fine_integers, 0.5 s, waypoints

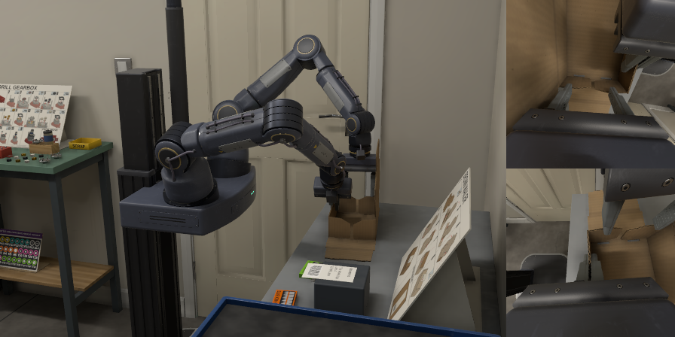R 432 114 42, -5 58 -82, 100 9 0, 3. L 499 169 76, 1 0 -100, -100 -10 -1, 70. Base. Camera 774 -1660 684, -31 91 -28, 95 32 -3
43174,11398,4243,-17791,-19398,-5682,264,49864,16913,7626,-23251,21076,-89,7001,0,0,0

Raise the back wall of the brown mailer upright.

43166,11311,4366,-17822,-19376,-5623,1564,49252,17014,6477,-23266,21122,51,7118,-4,-6,-1
